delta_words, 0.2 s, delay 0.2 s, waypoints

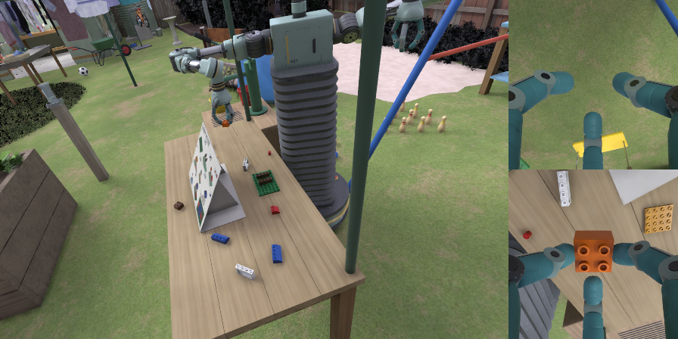R -221 547 1133, -1 100 -1, -76 0 65, 30, tips 0 -25 146, 22 13 147, -16 9 144. L 525 334 1098, 0 100 0, -45 0 89, 40, tips 0 28 147, 24 -14 147, -24 -14 147. Base. Camera 802, -10 60 79, 99 16 0

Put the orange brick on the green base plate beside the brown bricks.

R right 80 down 100 near 60 ccw 14 close 15t500505498i496495498m500500500 L tipaway 0 open 1i501500501m500500500 B500500500
